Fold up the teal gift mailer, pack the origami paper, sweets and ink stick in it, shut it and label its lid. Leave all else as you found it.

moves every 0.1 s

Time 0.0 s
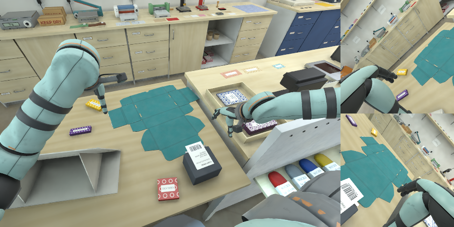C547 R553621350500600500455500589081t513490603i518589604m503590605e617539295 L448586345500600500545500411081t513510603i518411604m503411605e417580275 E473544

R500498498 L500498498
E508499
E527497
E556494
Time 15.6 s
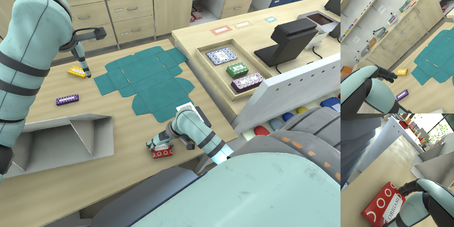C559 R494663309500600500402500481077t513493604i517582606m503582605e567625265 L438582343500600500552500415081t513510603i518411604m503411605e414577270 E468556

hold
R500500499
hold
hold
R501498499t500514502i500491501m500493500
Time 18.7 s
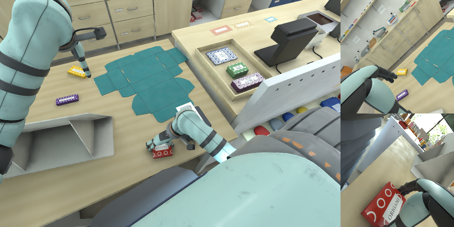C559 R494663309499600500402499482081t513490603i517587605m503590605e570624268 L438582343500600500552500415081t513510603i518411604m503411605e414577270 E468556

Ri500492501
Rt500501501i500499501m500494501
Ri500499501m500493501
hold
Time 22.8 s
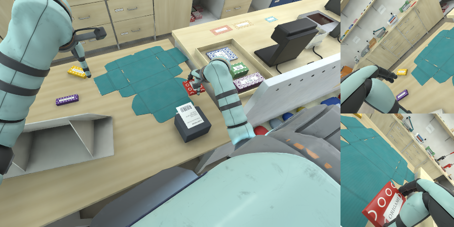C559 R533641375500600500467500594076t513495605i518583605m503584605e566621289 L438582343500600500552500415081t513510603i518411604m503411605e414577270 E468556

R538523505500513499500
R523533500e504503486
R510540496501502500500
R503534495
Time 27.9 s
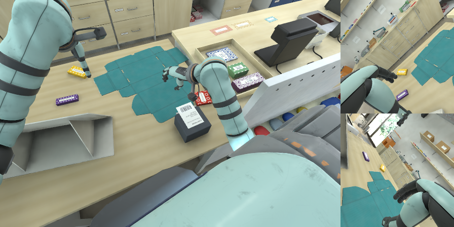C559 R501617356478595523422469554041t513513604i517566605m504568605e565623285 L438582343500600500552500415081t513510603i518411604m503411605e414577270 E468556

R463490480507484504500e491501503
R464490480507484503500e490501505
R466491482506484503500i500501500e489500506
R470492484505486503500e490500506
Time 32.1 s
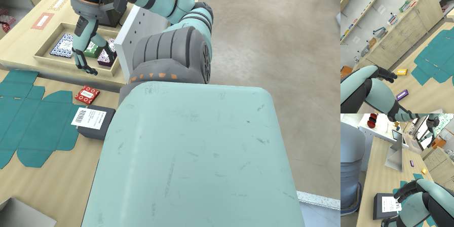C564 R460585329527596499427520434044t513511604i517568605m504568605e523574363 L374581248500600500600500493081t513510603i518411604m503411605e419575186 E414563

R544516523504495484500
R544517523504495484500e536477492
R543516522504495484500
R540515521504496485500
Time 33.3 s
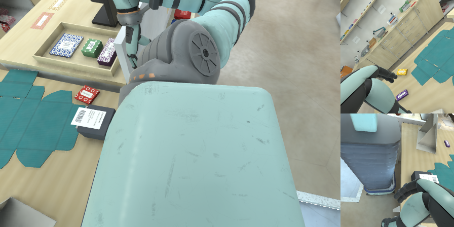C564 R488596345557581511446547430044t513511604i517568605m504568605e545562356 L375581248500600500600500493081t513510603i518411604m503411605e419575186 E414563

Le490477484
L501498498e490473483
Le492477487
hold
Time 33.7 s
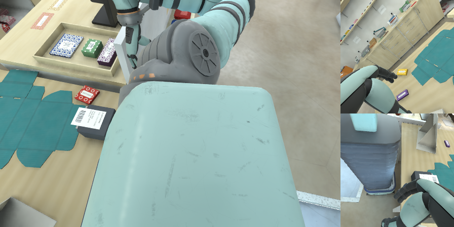C564 R488596345557581511446547430044t513511604i517568605m504568605e545562356 L375581248500600499600500493081t513510603i518411604m503411605e415565179 E414563

hold
hold
hold
hold
B500497497
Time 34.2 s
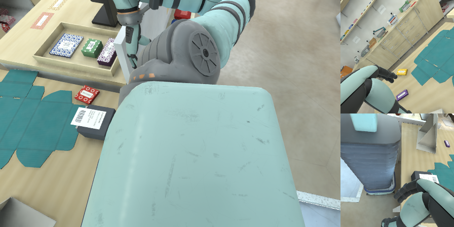C564 R488596345557581511446547430044t513511604i517568605m504568605e545562356 L375581248500600500600500493081t513510603i518411604m503411605e415564179 E414563

B500488489
B499475479
B499463469
B498454460
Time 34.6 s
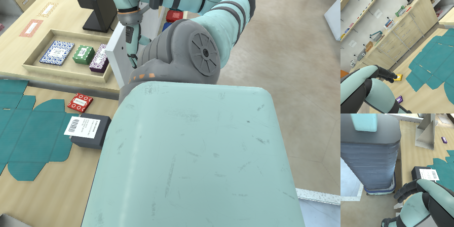C563 R489595346558581511446548431044t513511604i517568605m504568605e546562359 L375581249500600501600500493081t513510603i518411604m503411605e416564182 E414563

B497447453
L502498502 B497443450
B497443450
B497446453
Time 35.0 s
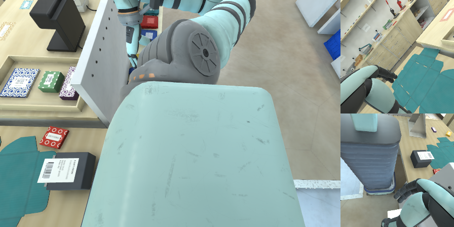C564 R489596345557581510446547430044t513511604i517568605m504568605e546562355 L375581248500600499600500493081t513510603i518411604m503411605e415564178 E414563

B498451457
B499460466
B499470475
B499483485
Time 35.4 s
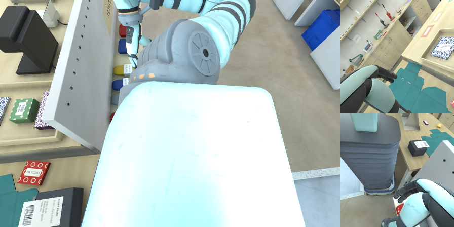C564 R489596345558581510446547430044t513511604i517568605m504568605e548562354 L375581248501600499600499493081t513510603i518411604m503411605e417564177 E414563

B500492492
B501486486
B501472473
B501461462
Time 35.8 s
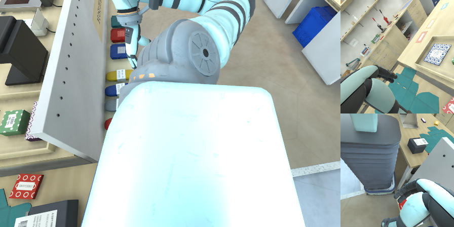C563 R488594346557581512446548431044t513511604i517568605m504568605e545562361 L374581249500600501600500493081t513510603i518411604m503411605e415565184 E414563

B502458459
B502461463
B501472473
B500488488
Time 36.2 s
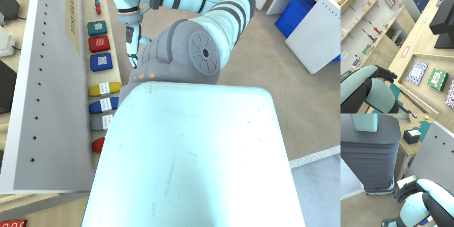C565 R489597343557581509446546430044t513511604i517568605m504568605e546561350 L375581247500600498600500493081t513510603i518411604m503411605e415564173 E414563

hold
hold
hold
hold
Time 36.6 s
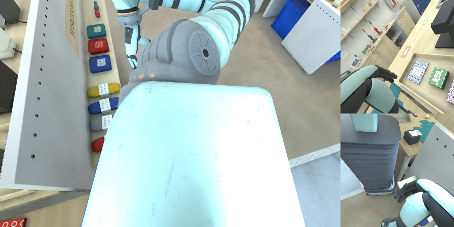C563 R488595345557581512446548431044t513511604i517568605m504568605e545562359 L374581248500600501600500493081t513510603i518411604m503411605e415565181 E414563

hold
hold
hold
hold
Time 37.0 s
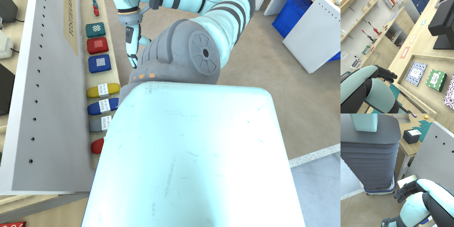C564 R488596344557581510446547430044t513511604i517568605m504568605e545561354 L375580248500600499600500493081t513510603i518411604m503411605e415564177 E414563

hold
B500499499
B500491492
B501478479
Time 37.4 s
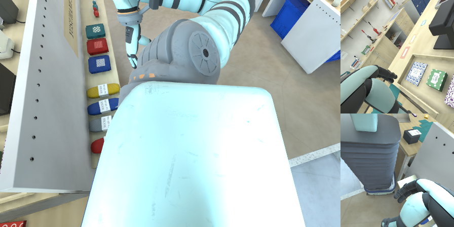C563 R488595346558581511446548431044t513511604i517568605m504568605e546562358 L375581249500600500600500493081t513510603i518411604m503411605e415564181 E414563

B501465466
B500454457
B500449452
B500450453
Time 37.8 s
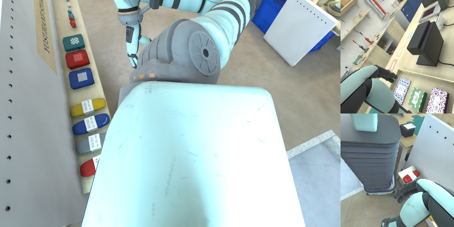C564 R489596345557581510446547430044t513511604i517568605m504568605e546562356 L375581248500600500600500493081t513510603i518411604m503411605e415564179 E414563

B500456458
B500468469
B500483483
B500492494
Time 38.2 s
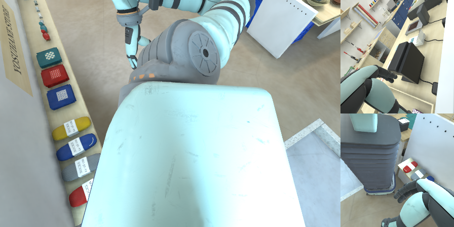C564 R488596343557581510446547430044t513511604i517568605m504568605e545561353 L374581246500600499600500493081t513510603i518411604m503411605e415565174 E414563

B500489498
B499478497
B499466495
B499456493
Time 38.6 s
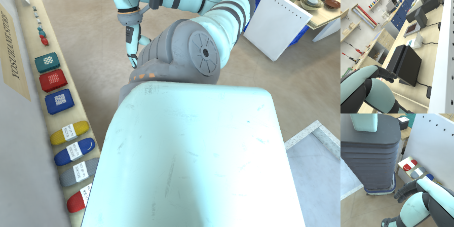C563 R488595346557581511446548431044t513511604i517568605m504568605e546562360 L375581249500600501600500493081t513510603i518411604m503411605e415564183 E414563

B499449491
B499445491
B499442491
B499443490
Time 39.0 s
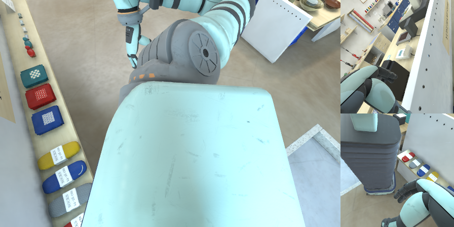C564 R489596344557581510446547430044t513511604i517568605m504568605e546562355 L375581248500600499600500493081t513510603i518411604m503411605e416564177 E414563

B499446490
B499452492
B499459493
B499469495
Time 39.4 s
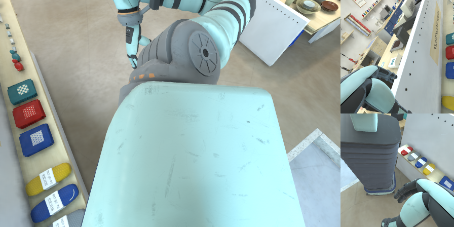C564 R488596344557581510446547430044t513511604i517568605m504568605e545561355 L374580247500600500600500493081t513510603i518411604m503411605e415564177 E414563

B500480497
B500491498
B502496494
B507494486
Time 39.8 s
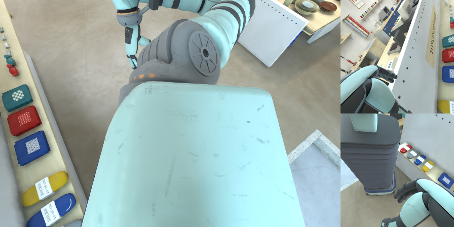C564 R488596344557581511446547430044t513511604i517568605m504568605e545561355 L374580247500600500600500493081t513510603i518411604m503411605e415565177 E414563

B513488476
B517482466
B521477457
B525472449
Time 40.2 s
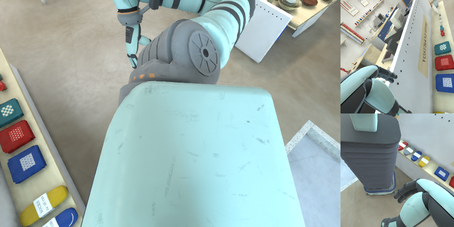C564 R488596345557581511446547430044t513511604i517568605m504568605e545562357 L374581248500600500600500493081t513510603i518411604m503411605e415564180 E414563

B529468441
B531464435
B533461430
B535460426
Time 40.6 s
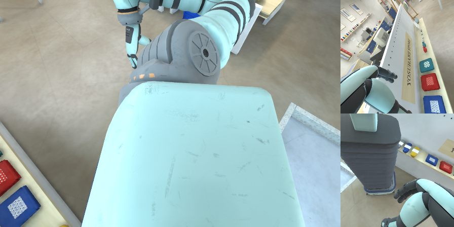C564 R488596345557581511446547430044t513511604i517568605m504568605e547562358 L374581248500600500600500493081t513510603i518411604m503411605e412564185 E414563

B536458424
B537457423
B537457423
B536458424
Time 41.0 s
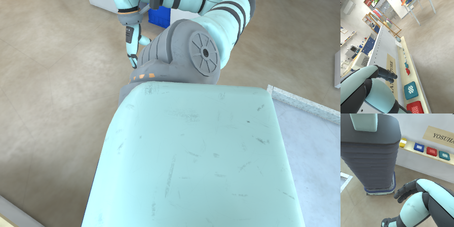C564 R489596345557581511446547430044t513511604i517568605m504568605e546562356 L375581248500600500600500493081t513510603i518411604m503411605e416564179 E414563

B534459427
B532462432
B530466438
B527469444
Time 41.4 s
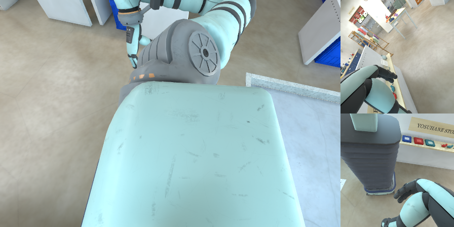C564 R489596345557581510446547430044t513511604i517568605m504568605e547562355 L375581248500600499600500493081t513510603i518411604m503411605e416564178 E414563

B524473451
B520478460
B516483469
B511489479
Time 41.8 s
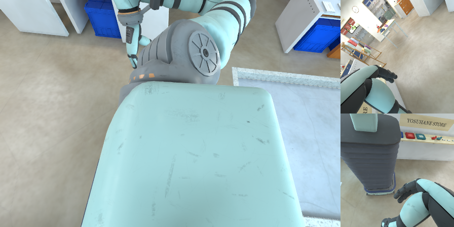C564 R489596344557581510446547430044t513511604i517568605m504568605e547561355 L375581247500600499600500493081t513510603i518411604m503411605e416564177 E414563

B505495489
hold
hold
hold
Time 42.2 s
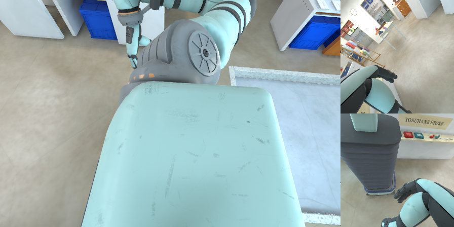C564 R489596344557581511446547430044t513511604i517568605m504568605e546562356 L375580248500600500600500493081t513510603i518411604m503411605e415564178 E414563

hold
hold
hold
hold
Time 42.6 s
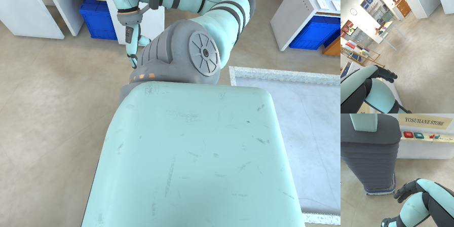C564 R488596345558581510446547430044t513511604i517568605m504568605e545562356 L374581248500600500600500493081t513510603i518411604m503411605e415564179 E414563

hold
R491500494499501503500
R478503491499502507500
R468505488498503510500
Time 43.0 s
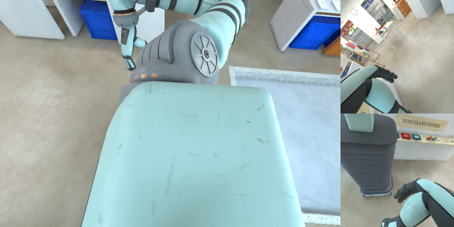C564 R483597343554584509443544431044t513511604i517568605m504568605e542565358 L374580248500600500600500493081t513510603i518411604m503411605e415564179 E414563

R462506485497504513500e476533502
R458507483497504514500
R457507482497504515500
R457507482496505515500e470538494
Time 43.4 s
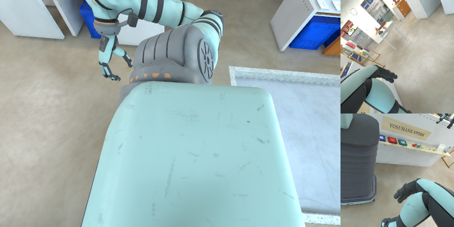C564 R464601336537593502432529433044t513511604i517568605m504568605e530578358 L374581248500600500600500493081t513510603i518411604m503411605e415564178 E414563

R456507482497505515500e468541490
R456507482497504515500e468540486
R457507481497504515500e469540481
R459507477497504515500e470540475
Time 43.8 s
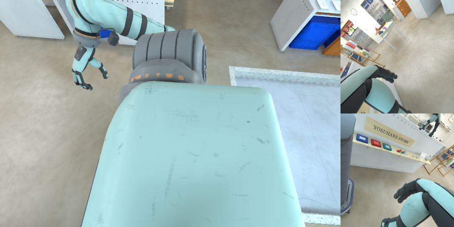C564 R444605328517599496423510437044t513511604i517568605m504568605e516595353 L375581248500600500600500493081t513510603i518411604m503411605e415564179 E414563

R462507472497502515500e471539470
R466507467498501515500e473537465
R468507463499501514500e474536460
R469507462499501514500e475533455
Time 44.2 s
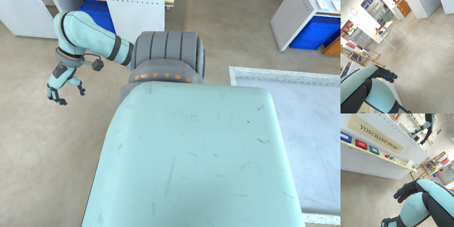C564 R427609315496600492422492438044t513511604i517568605m504568605e504611339 L375581248500600500600500493081t513510603i518411604m503411605e415564179 E414563

R469507462498501514500e478530450
R469507463498501513500e481525446
R469507464499501513500e484520445
R470507464499501513500e490513456
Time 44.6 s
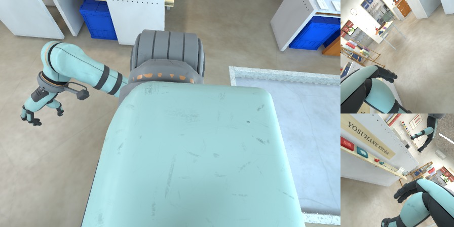C564 R412613299477597490424475440044t513511604i517568605m504568605e495622317 L375581248500600500600500493081t513510603i518411604m503411605e415564179 E414563

R473506467499501512500e496506478
R479505474499501510500e499502493
R485504481499501508500e500500497
R492501489e500500499
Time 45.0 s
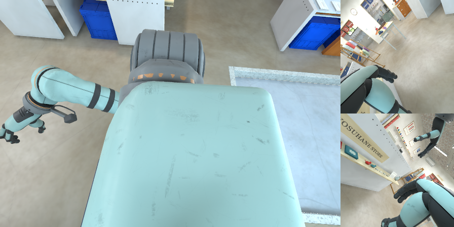C564 R401616288463592489428464441044t513511604i517568605m504568605e494623311 L375580248500600500600500493081t513510603i518411604m503411605e415564179 E414563

Re500500499
hold
hold
E506498
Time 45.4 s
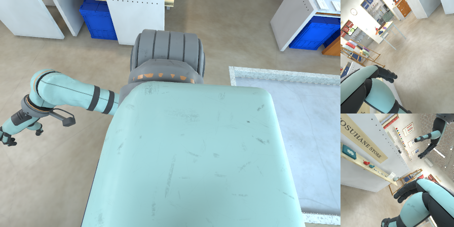C564 R401616287462592488428463441044t513511604i517568605m504568605e494623311 L375581248500600500600500493081t513510603i518411604m503411605e415564179 E414563

E523493
E548485
E577476
E605467
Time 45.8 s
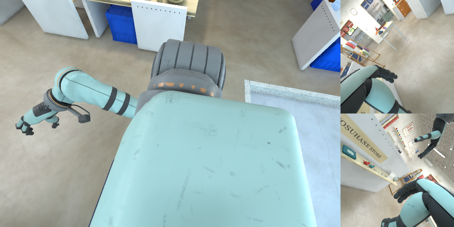C561 R411617302461592495419463455044t513511604i517568605m504568605e507624310 L379581269500600500597500476081t513510603i518411604m503411605e407565194 E424560

E629459
E647454
E658450
E662449
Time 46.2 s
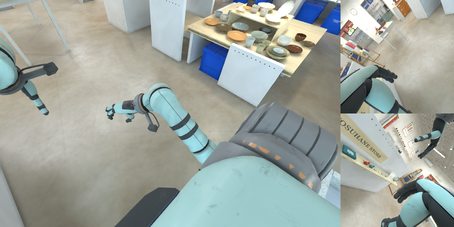C551 R468620338465592519408463510044t513511604i517568605m504568605e550627289 L422584330500600500565500424081t513510603i518411604m503411605e401568252 E459549

E658450
E648454
E631459
E607466
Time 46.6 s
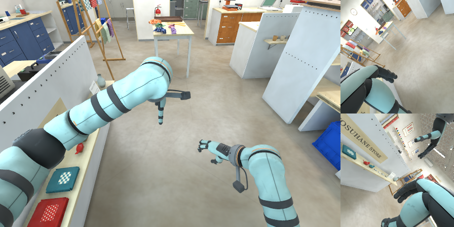C540 R541624333484592536434463565044t513511604i517568605m504568605e575631244 L500588355500600500504500400081t513510603i518411604m503411605e436572307 E498537

E579475
E548485
hold
hold
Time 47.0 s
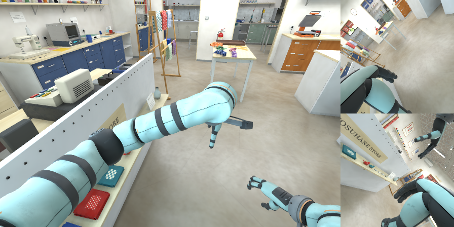C535 R568626318495592539454463581044t513511604i517568605m504568605e577632222 L535590350500600500476500403081t513510603i518411604m503411605e460574321 E514532

hold
hold
hold
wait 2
B502500500
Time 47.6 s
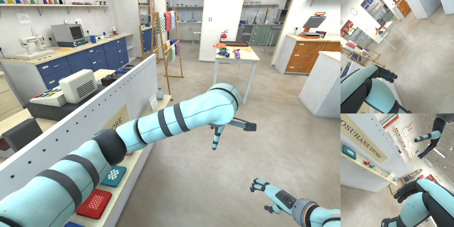C534 R569626317495592539455463581044t513511604i517568605m504568605e576632221 L536590349500600500475500403081t513510603i518411604m503411605e460574322 E514531

B506500500
B510500500
B514500500
B519500500
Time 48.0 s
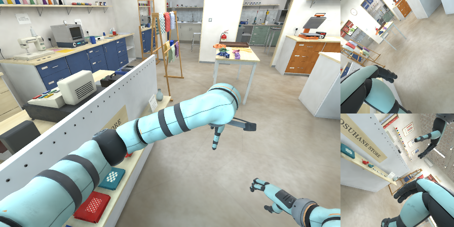C534 R569626318495592539455463581044t513511604i517568605m504568605e576632221 L536590350500600500475500403081t513510603i518411604m503411605e460574321 E514531

B524500500
B528500500
B532500500
B536500500
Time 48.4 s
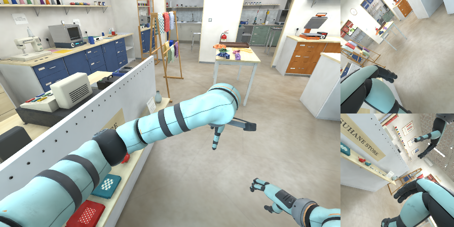C534 R569626317495592539455463581044t513511604i517568605m504568605e576633220 L536590350500600500475500403081t513510603i518411604m503411605e460574320 E514531

B540500500
B544501501
B547501501
R499499500 B550500500
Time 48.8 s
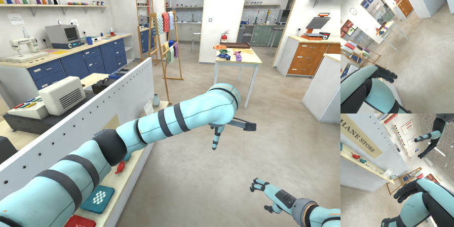C534 R569626317495592539455463581044t513511604i517568605m504568605e576632219 L536590350500600500475500403081t513510603i518411604m503411605e460574319 E514531

B553500500
B556500500
B559500500
B561500501
